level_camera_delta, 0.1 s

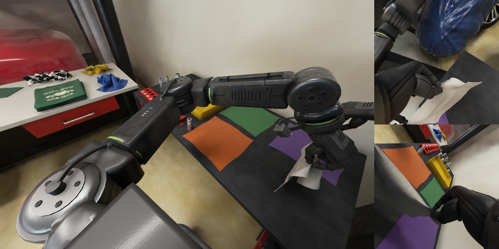R 469 288 284, 20 97 16, -62 0 78, 0, tips 13 34 104, 14 46 104, 6 38 53, -9 36 47, -18 35 43. L 317 289 160, 20 97 16, -63 0 78, 0, tips 11 -34 104, 14 -46 105, 6 -38 55, -8 -35 49, -18 -35 44. Base. Head 36 44. Camera 509, 0 69 72, 100 0 0

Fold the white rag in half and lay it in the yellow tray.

R500500500t501512496i502488495m500500501r500499500l500500500 L500500500t501495498i501504499m500500500r500500500l500500500
